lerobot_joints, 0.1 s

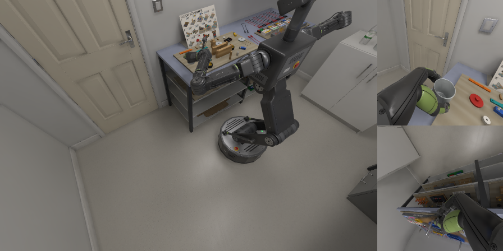R joints 47 105 -85 128 14 -73 -59, 287 -618 942, 45 -89 5, 1 -5 -100, 0, tips 15 36 125, 21 50 126, 4 51 126, -13 49 122, -27 49 109. L joints 48 68 -55 122 20 -66 128, 547 296 987, 62 -40 -67, -60 -79 -8, 54, tips 15 -13 125, 23 -82 126, 7 -80 126, -10 -43 56, -22 -42 51. Torso joints 408. Base. Camera -411 917 1696, 49 -28 -83, -55 -84 -4
{"right_j1.pos": 46.9, "right_j2.pos": 104.8, "right_j3.pos": -85.1, "right_j4.pos": 128.4, "right_j5.pos": 13.9, "right_j6.pos": -73.5, "right_j7.pos": -59.4, "right_grip.pos": 0, "right_thumb_x.pos": 14.8, "right_thumb_y.pos": 36.2, "right_thumb_z.pos": 124.5, "right_index_x.pos": 20.9, "right_index_y.pos": 50.0, "right_index_z.pos": 125.5, "right_middle_x.pos": 4.0, "right_middle_y.pos": 50.9, "right_middle_z.pos": 125.8, "right_ring_x.pos": -13.4, "right_ring_y.pos": 49.4, "right_ring_z.pos": 122.1, "right_little_x.pos": -27.4, "right_little_y.pos": 48.9, "right_little_z.pos": 109.4, "left_j1.pos": 48.2, "left_j2.pos": 67.6, "left_j3.pos": -54.9, "left_j4.pos": 121.8, "left_j5.pos": 19.8, "left_j6.pos": -65.7, "left_j7.pos": 127.6, "left_grip.pos": 56, "left_thumb_x.pos": 15.0, "left_thumb_y.pos": -12.6, "left_thumb_z.pos": 124.6, "left_index_x.pos": 23.4, "left_index_y.pos": -82.4, "left_index_z.pos": 125.7, "left_middle_x.pos": 6.7, "left_middle_y.pos": -80.3, "left_middle_z.pos": 125.8, "left_ring_x.pos": -10.0, "left_ring_y.pos": -42.8, "left_ring_z.pos": 55.5, "left_little_x.pos": -21.8, "left_little_y.pos": -41.7, "left_little_z.pos": 50.5, "t1.pos": 408.2, "forward.pos": 0.0, "left.pos": 0.0, "turn_left.pos": 0.0}

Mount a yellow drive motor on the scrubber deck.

{"right_j1.pos": 48.1, "right_j2.pos": 102.1, "right_j3.pos": -81.1, "right_j4.pos": 128.0, "right_j5.pos": 15.0, "right_j6.pos": -73.0, "right_j7.pos": -65.4, "right_grip.pos": 0, "right_thumb_x.pos": 21.1, "right_thumb_y.pos": 88.0, "right_thumb_z.pos": 89.5, "right_index_x.pos": 17.0, "right_index_y.pos": 12.5, "right_index_z.pos": 100.3, "right_middle_x.pos": 4.5, "right_middle_y.pos": 43.8, "right_middle_z.pos": 122.6, "right_ring_x.pos": -11.0, "right_ring_y.pos": 40.3, "right_ring_z.pos": 117.3, "right_little_x.pos": -27.4, "right_little_y.pos": 48.9, "right_little_z.pos": 109.4, "left_j1.pos": 52.3, "left_j2.pos": 56.0, "left_j3.pos": -56.5, "left_j4.pos": 113.5, "left_j5.pos": 16.8, "left_j6.pos": -69.0, "left_j7.pos": 127.4, "left_grip.pos": 41, "left_thumb_x.pos": 14.9, "left_thumb_y.pos": -29.5, "left_thumb_z.pos": 122.6, "left_index_x.pos": 23.5, "left_index_y.pos": -78.6, "left_index_z.pos": 125.4, "left_middle_x.pos": 6.1, "left_middle_y.pos": -68.3, "left_middle_z.pos": 123.2, "left_ring_x.pos": -10.2, "left_ring_y.pos": -42.2, "left_ring_z.pos": 56.0, "left_little_x.pos": -21.5, "left_little_y.pos": -41.7, "left_little_z.pos": 50.6, "t1.pos": 408.3, "forward.pos": 0.0, "left.pos": 0.0, "turn_left.pos": 0.0}
